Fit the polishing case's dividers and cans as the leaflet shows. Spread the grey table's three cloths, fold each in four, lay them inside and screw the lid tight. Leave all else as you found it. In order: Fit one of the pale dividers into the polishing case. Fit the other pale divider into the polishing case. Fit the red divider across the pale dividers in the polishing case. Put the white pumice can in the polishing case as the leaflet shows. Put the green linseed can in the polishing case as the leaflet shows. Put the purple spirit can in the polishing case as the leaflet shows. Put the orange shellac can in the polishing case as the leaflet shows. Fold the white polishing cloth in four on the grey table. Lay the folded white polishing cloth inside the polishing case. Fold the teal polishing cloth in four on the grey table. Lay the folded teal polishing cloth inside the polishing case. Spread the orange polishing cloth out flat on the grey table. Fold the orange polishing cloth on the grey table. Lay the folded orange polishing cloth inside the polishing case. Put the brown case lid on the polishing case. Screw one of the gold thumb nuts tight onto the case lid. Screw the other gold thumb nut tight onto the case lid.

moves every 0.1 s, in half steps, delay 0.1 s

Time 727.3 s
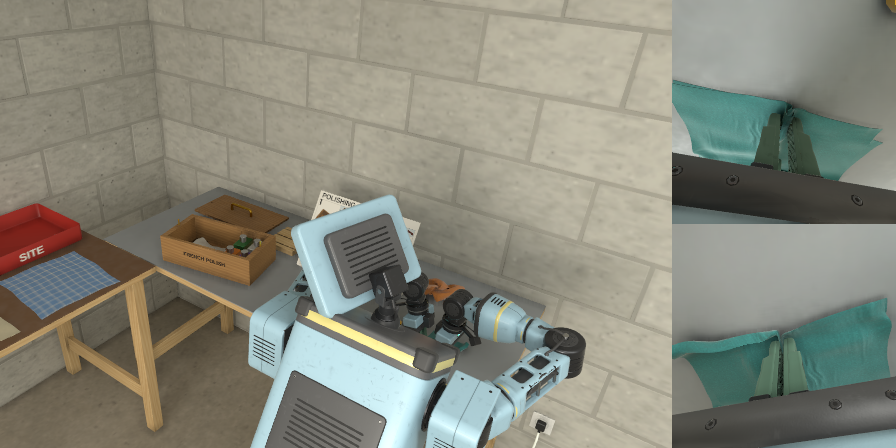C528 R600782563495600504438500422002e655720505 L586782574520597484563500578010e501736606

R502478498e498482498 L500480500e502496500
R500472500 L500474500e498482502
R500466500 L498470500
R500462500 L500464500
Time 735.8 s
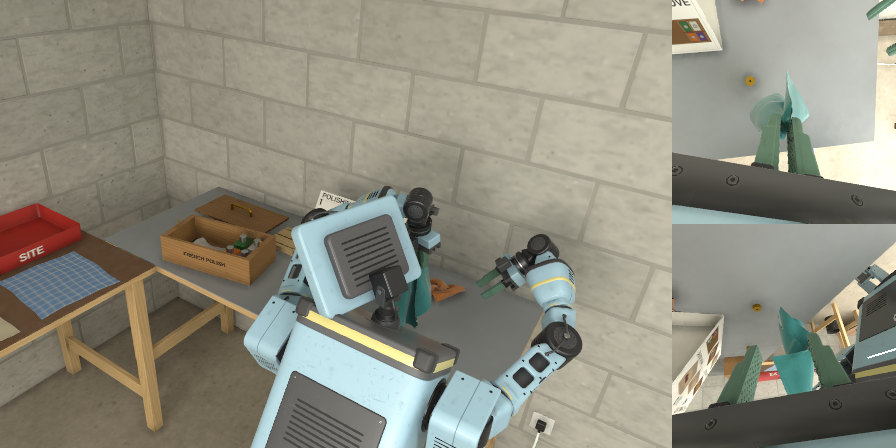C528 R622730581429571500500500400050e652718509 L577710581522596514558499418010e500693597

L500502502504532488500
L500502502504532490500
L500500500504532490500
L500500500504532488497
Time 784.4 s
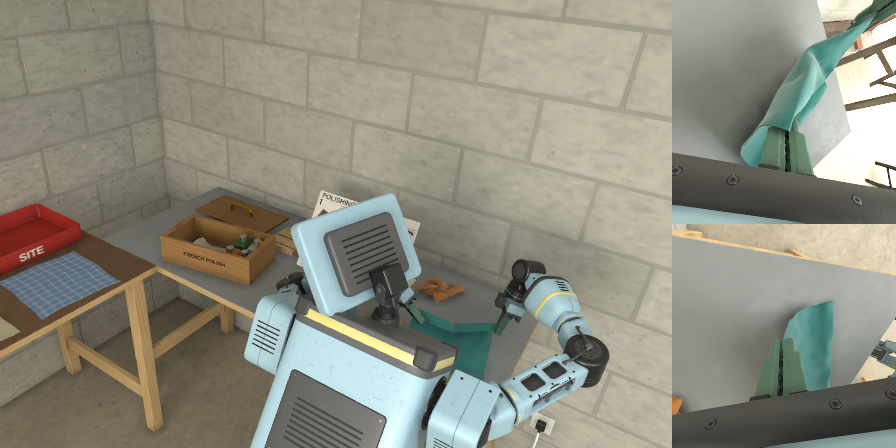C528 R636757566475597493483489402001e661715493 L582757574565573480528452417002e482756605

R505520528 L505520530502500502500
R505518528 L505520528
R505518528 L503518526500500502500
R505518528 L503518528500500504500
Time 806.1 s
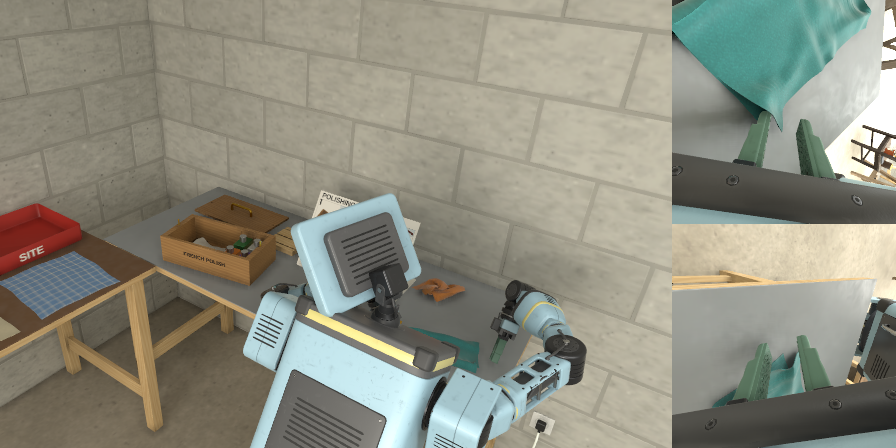C528 R635773556466584458478449417035e657723502 L567773569549577459529441425036e470763601

R496458500516502496500 L500456508500500502500
R494460502514506496506 L502460510502498504506
R492468502514510494500 L510468514506492506500
R488478504512516492505 L516476516508488510505
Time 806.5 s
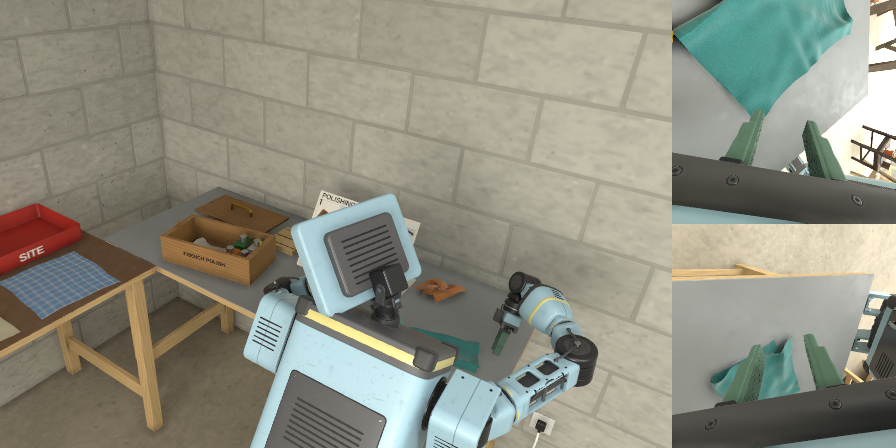C528 R634766556467589468473459413043e660719496 L568766572548579462533444424043e473758604

R486486506512524490500e509476474 L524484519510486514500
R484492508512528488504e509480476 L527490523512482518504
R482494508510530488500e509486474 L529494523514480518500
R482496508510530488505 L529494523516480518504
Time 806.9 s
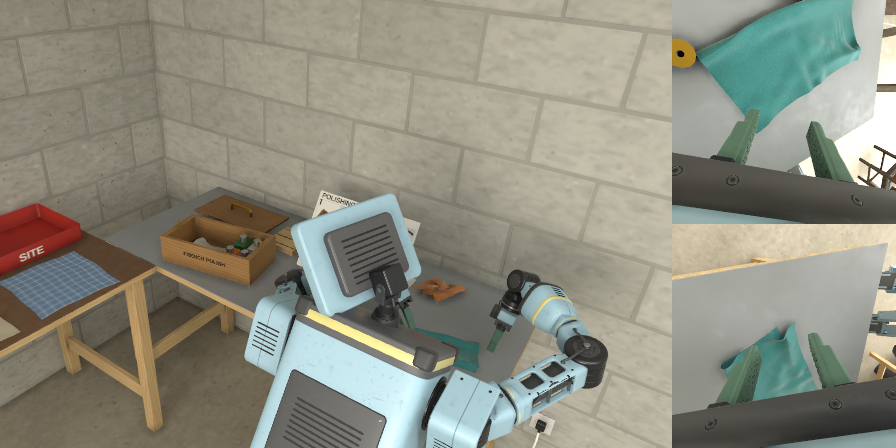C528 R630764557470594482453469418052e662715491 L573763576541588475549455425052e484751606

R482494508512530488500 L529494523516480518500
R482496508512530490504 L527494523514480518505
R484494508512530490500 L527492523514482518500
R484494508510530488504 L527492523514482518504
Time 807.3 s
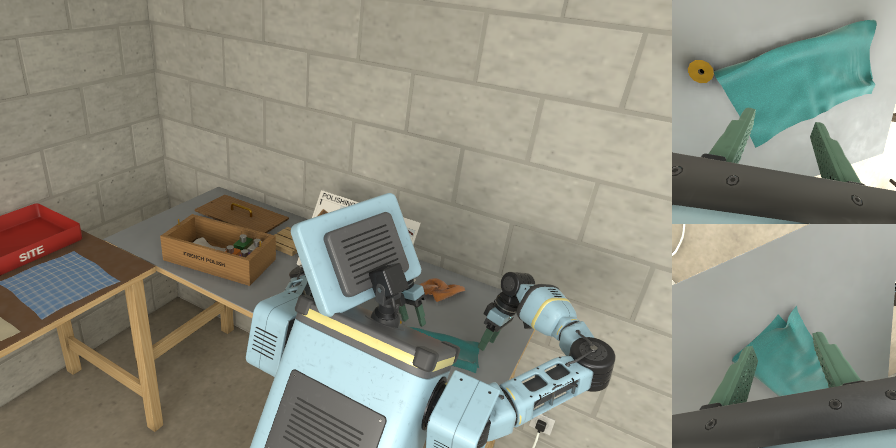C528 R626762559476597497432481429061e663712487 L580762581531595490565472430061e496743606

R484494508510532488500 L527494521514480518500e548448497
R482494508512532490504e498478488 L527492521514480518504e546434495
R482494506512530490500 L527490521514480518500e544436491
R484494508510530488503 L528492519512482518500e548442485
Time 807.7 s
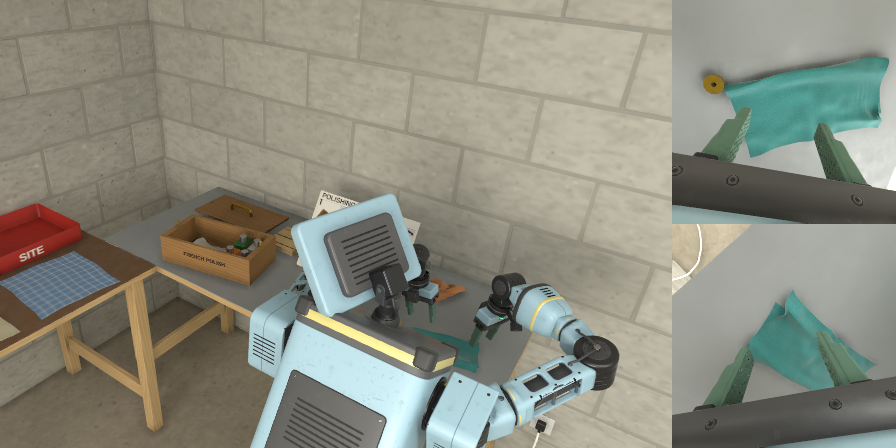C528 R622761561487599511415495448072e663708484 L586760587515599506580491440069e506731605

R480498509508530490500 L528498515508482516500e546458483
R476500509506532494500 L528502511504482512500e540466483
R472504511504534498500 L528504505498484510500e536472483
R470506513504534498500 L530506501494484506503e530484485
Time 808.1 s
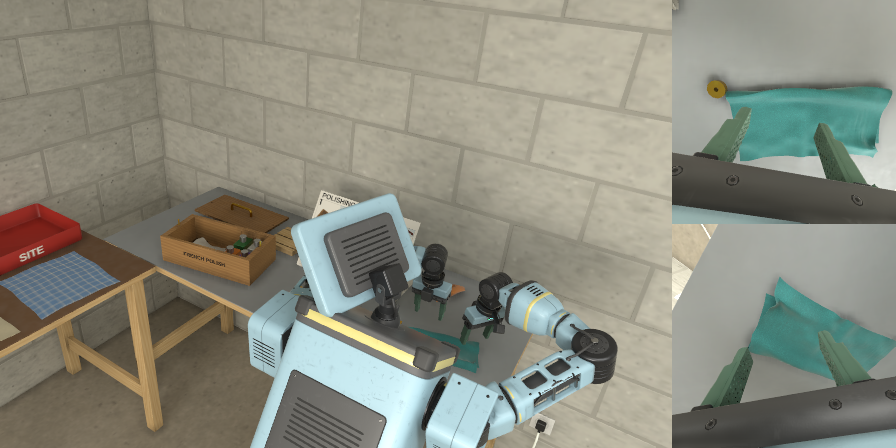C528 R617761563494598517405500468072e661704487 L592760589505600508586500450069e515722601

R468510513502534500500 L530510499490484504500
R466508513502534500500 L530512497488484506500
R466506515502534500500 L530510495490484506500
R464508513502534500500 L530512495490484504500
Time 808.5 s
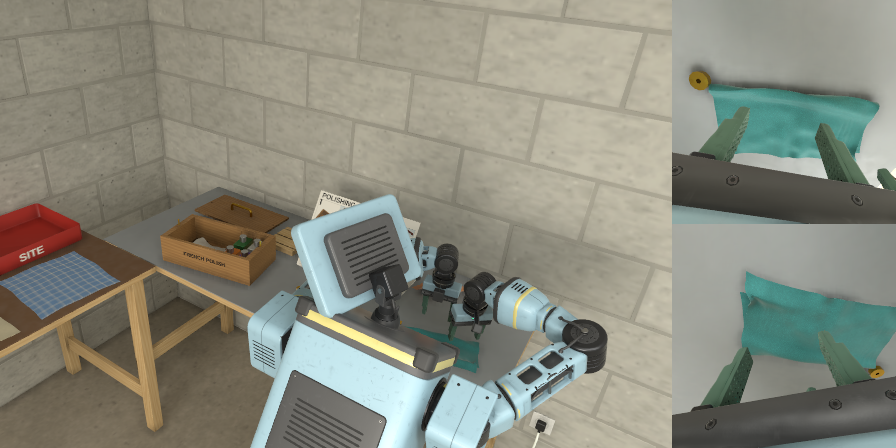C528 R610763566500598519400501494072e657703493 L599763588501600501592500461072e523723597

R466508513502534502500e477484531 L530512497488484504500
R468508513502532502500 L528510497490486504500
R472508511502528500500 L524508497492488504500
R478508507502522500500 L518508496492490504500
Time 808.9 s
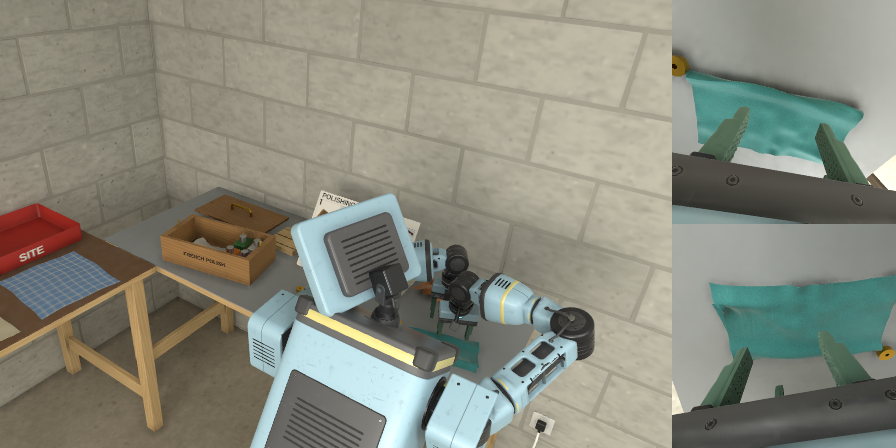C528 R603765568504598520402500518072e652700500 L605765587498600493596500471072e530724593

R486502506502514500500 L512506498496492502500
R492502502500508500500 L508504500498496500500
hold
R500500500
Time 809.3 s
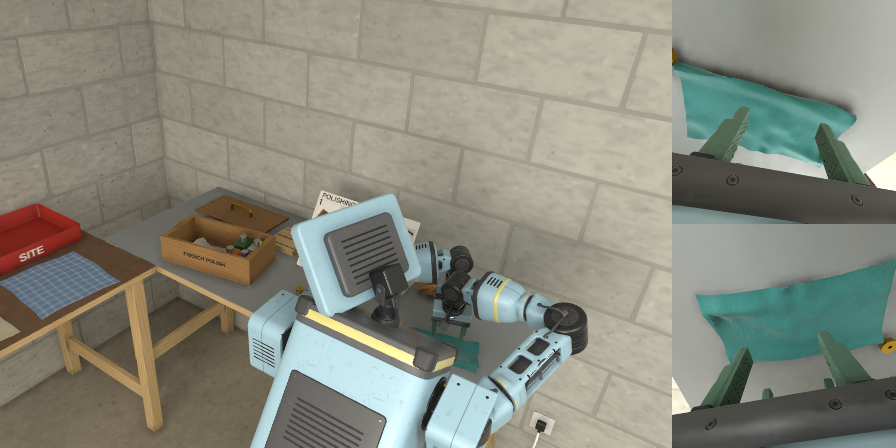C528 R601765569506598520403500525072e651699502 L607766587497599490597500475072e532725591

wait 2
R498504500502500500500 L498504500
R494510502 L496510498
R492518502504502500500 L492518498502502500500
R490524504506502498500 L488524498
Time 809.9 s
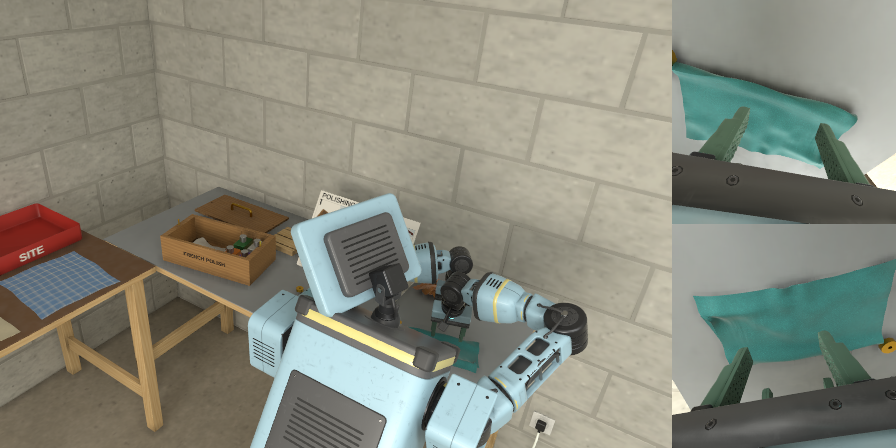C528 R600767569506598521403500526072e651700503 L606767587497599490597500475072e531726592

R486530504508502496500 L486530498500502500500
R484534504510504498500e492506514 L484534496500502500500
R484534504508504498500e492504514 L484534496502504500500
R486532502508502498500 L486532496
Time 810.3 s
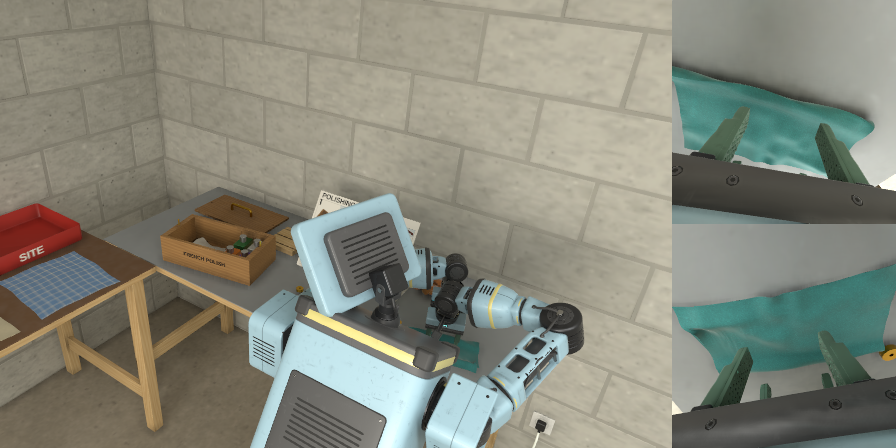C528 R597774570508596527404500528072e649702506 L603774586497600491596500473072e527730595

R488528502506502498500 L490528498
R494522502504502498500 L494524498500502500500
R496518502 L496520500
R498516500 L498516500
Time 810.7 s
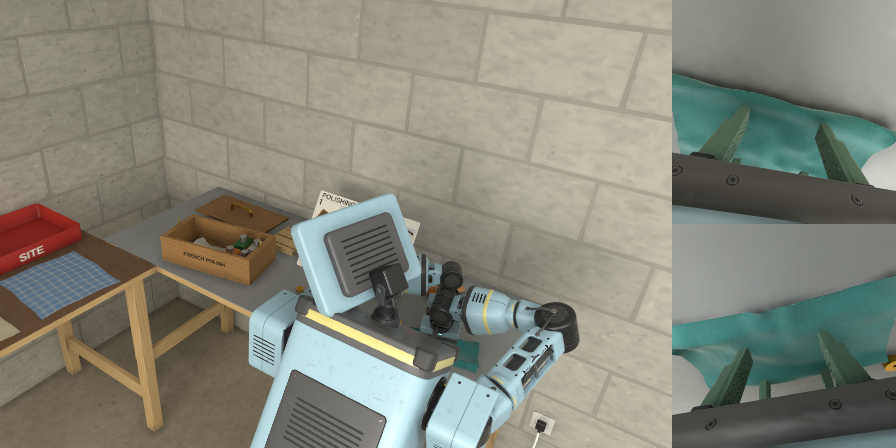C528 R595779570510595531404501529072e648704508 L601780585497600492596501471072e526734596

R500514500 L500512500
R500512500 L500512500
R500510500 L500510500
R502508500 L500510500
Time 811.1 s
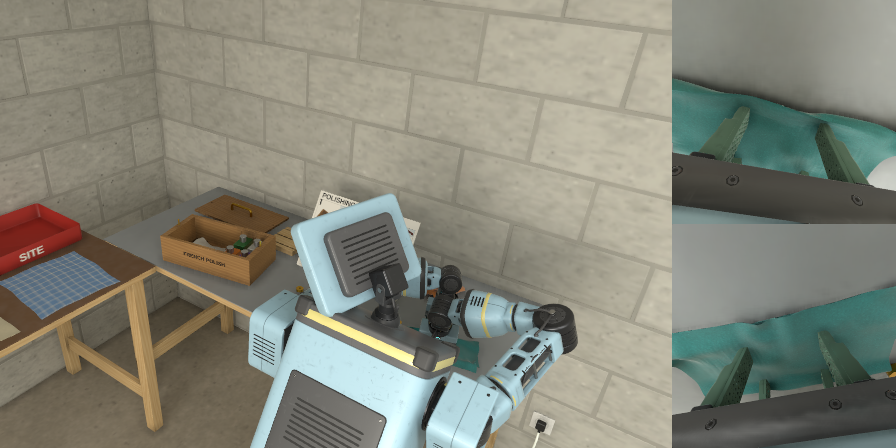C528 R595782570510595531404500529072e648706509 L601783586497600492596500471072e525735596

R502506500
R502508500500500500500 L500508500
hold
hold
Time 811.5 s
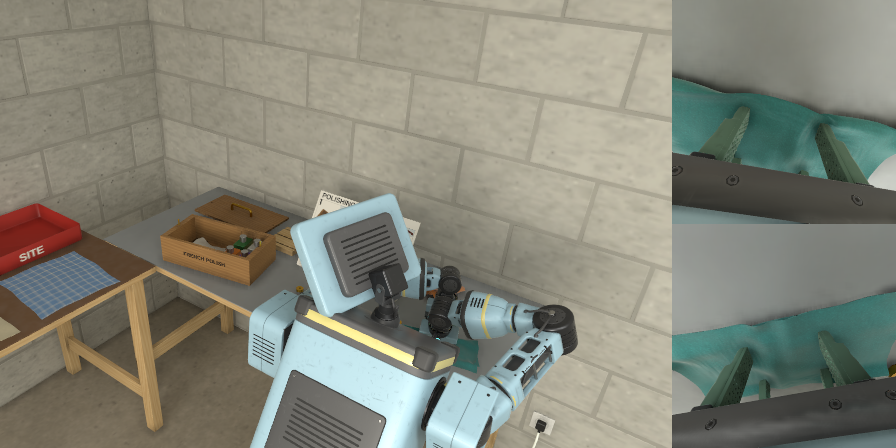C528 R595782570509594532404500529072e648706509 L601783586498600492596500471072e525735596

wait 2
R502508500498500500497 L500508500500500502497
hold
L500508500500500502497
hold
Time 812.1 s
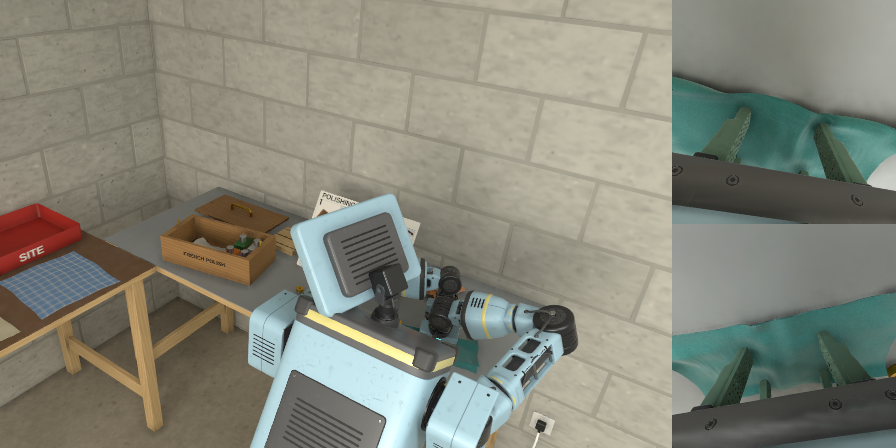C528 R595782570509595531404500529072e649706509 L601783585498600492596500471067e525735596

L498508500500500502497
hold
R502508500500500500497 L500508500498500502497
hold
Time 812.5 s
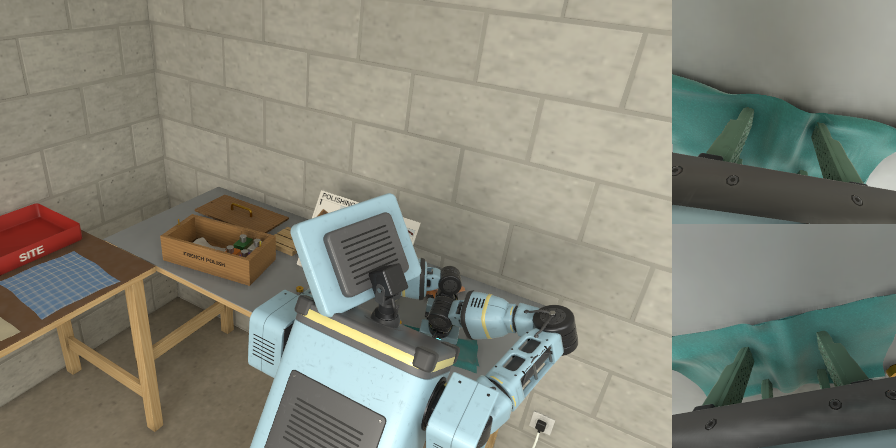C528 R595782570509594531404500529066e649706509 L601783585498600493596500471061e525735596

R500510500498500500497 L498508500500500502497
hold
R500508500498500500497 L500508500500500502497
hold
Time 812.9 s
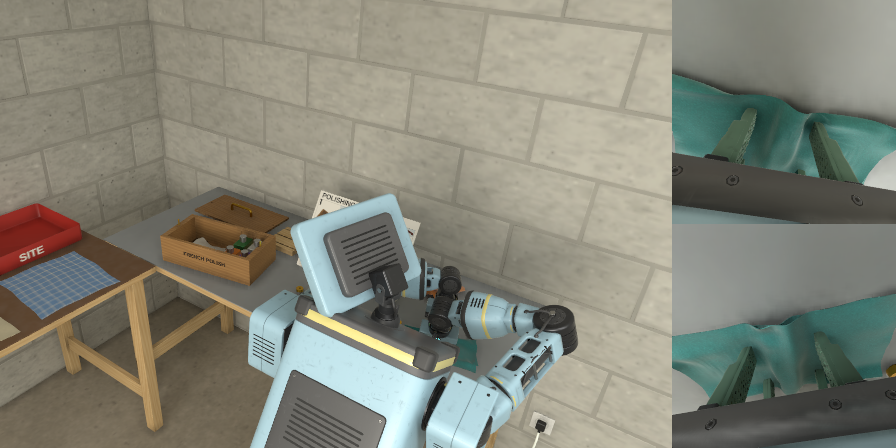C528 R594782570509594531404500529061e648706509 L601783585498600493596500471056e525735596

R502510500500500500497 L498508502500500502497
hold
R502510498498500500497 L498508500498500502497
hold
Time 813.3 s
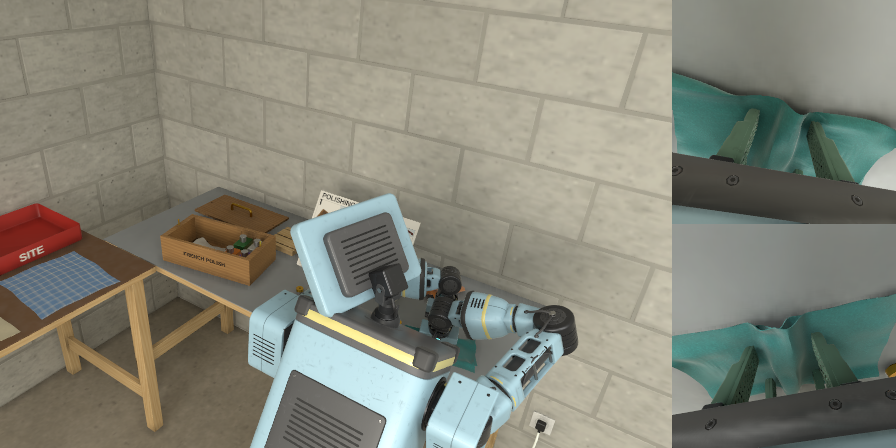C528 R595782570509594532404500529055e649706509 L601783585498600493596500471050e525735596

R502510500498500500497 L500508502500500502497
hold
R502510500498500500497 L500508500500498502497
hold
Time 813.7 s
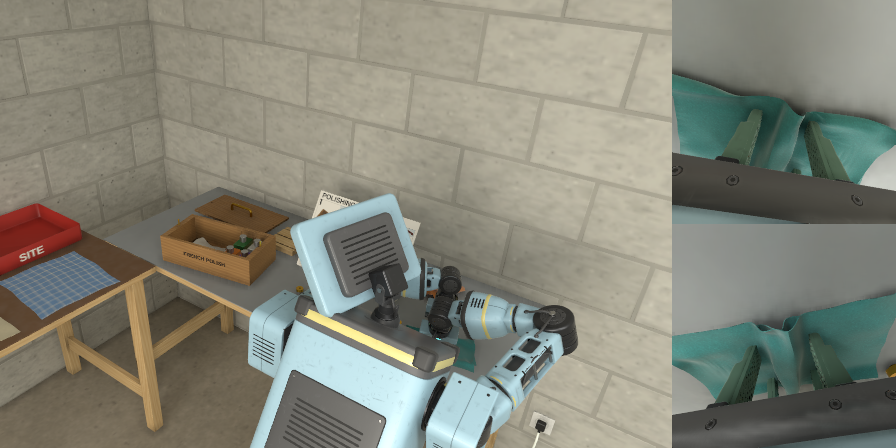C528 R595782570509594532404500529050e649706509 L601783585498600493596500471044e526735596

R500508500498500500497 L498508500498500502497
hold
R502510500500500500497 L498508502500500502497
hold
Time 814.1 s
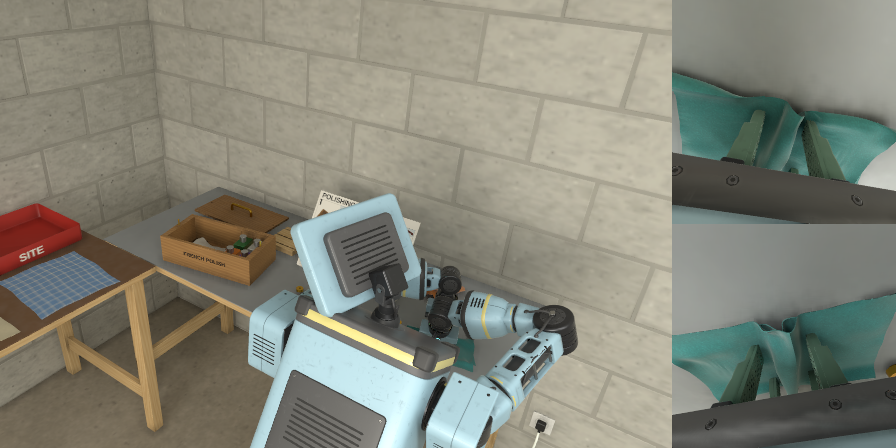C528 R594782570509594532404500529044e649706509 L601783585498600492596500471039e525735596

R502510498498500500497 L500510500500500500497
hold
R500510500498500500497 L500508502498500502497
hold
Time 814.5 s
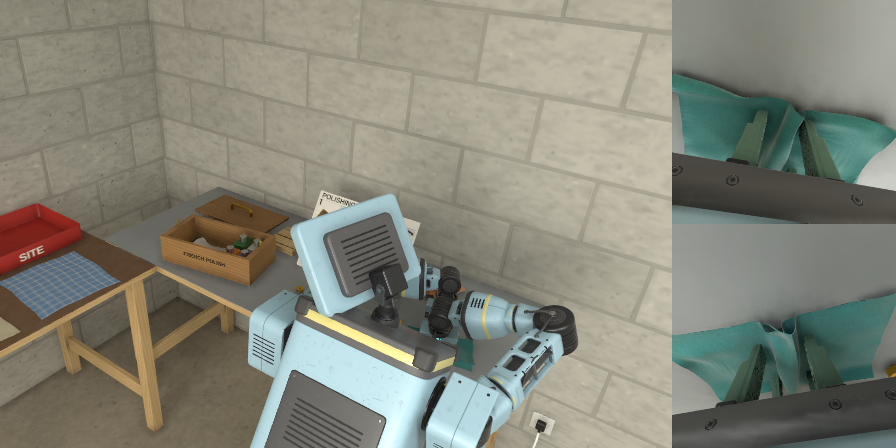C528 R595782570509594532404500529039e649706509 L601783585498600493596500471033e525735596

R502510500498500500497 L500508500500500502497
hold
R502510498498500500497 L500508500500500500497
hold
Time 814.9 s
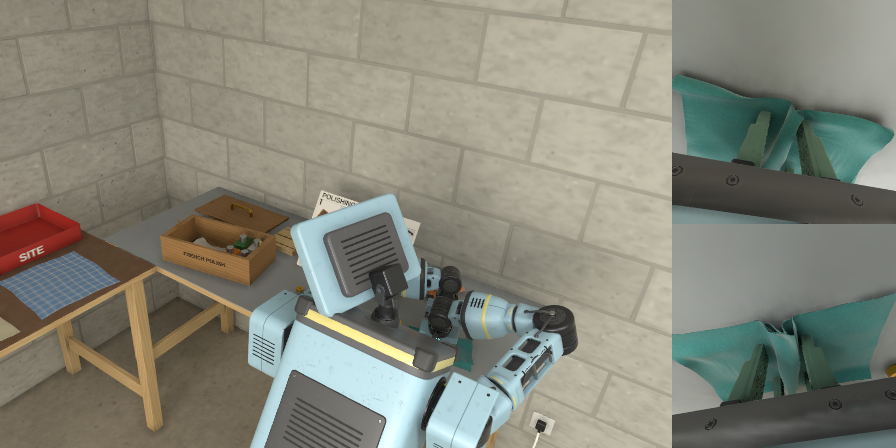C528 R595782570509594532404500529033e649706509 L601783585498600493596500471028e525735596

R502510500500500500497 L498508502498500502497
hold
R502510500498500500497 L500508500500500502497
hold
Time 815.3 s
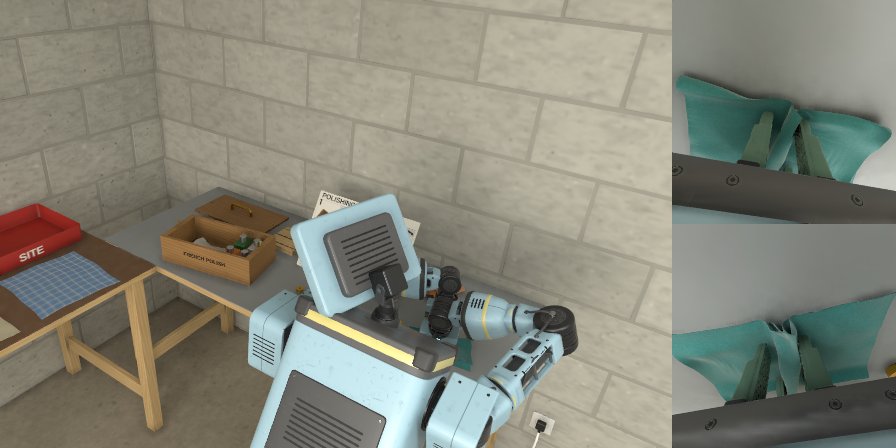C528 R595782570509594532404500529028e649706509 L601783585498600492596500471022e525735596

R500510500498500500497 L500508500500500500497
hold
R502510498498500500497 L498508500498500502497
hold
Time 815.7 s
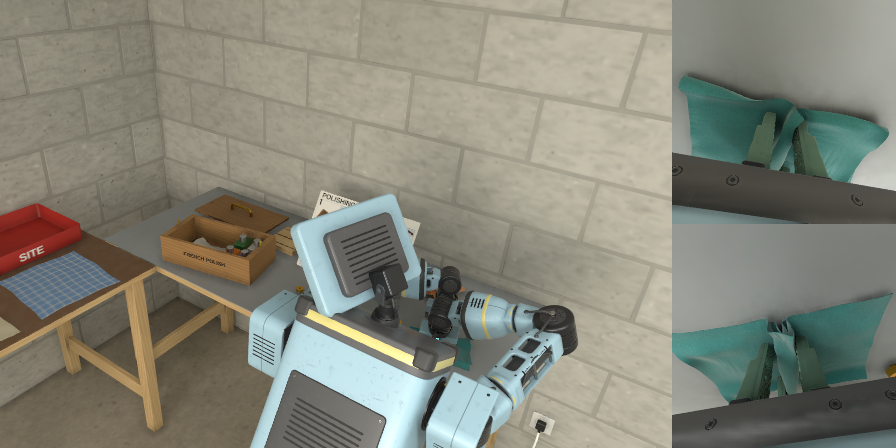C528 R595782570510594532404500529023e649706509 L601783585498600492596500471017e525735596

R502510500498500500497 L500508502500500502497
hold
R500510500498500500497 L500508500500500500497
hold
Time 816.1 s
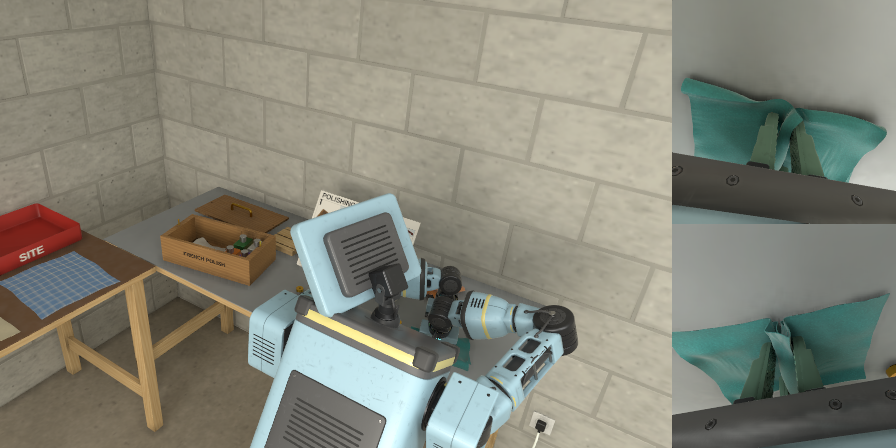C528 R595782570510594532404500529017e648706509 L601783585498600493596500471012e525735596

R502510498500500500497 L498508502498498502497
hold
R502510498498500500497 L500508500500500502497
hold
